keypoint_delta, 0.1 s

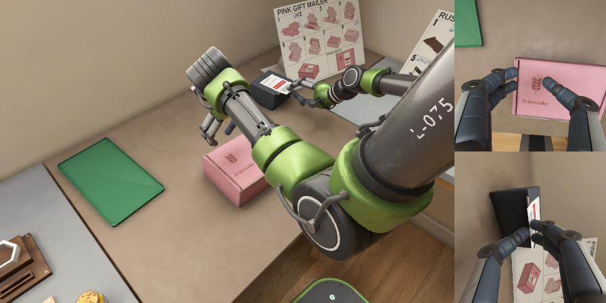R 233 611 888, -72 26 64, -19 -97 17, 0, tips 0 -8 145, 12 8 147, -12 8 147. L -13 537 581, -18 98 12, 76 6 64, 35, tips 0 27 145, 12 -25 147, -12 -26 147. Base. Camera 692, 1 72 70, 100 -1 0

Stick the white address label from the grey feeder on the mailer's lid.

R500497500t500507498i500495498m500498499 L500500500504501503497500497t500500500i500500500m500500500
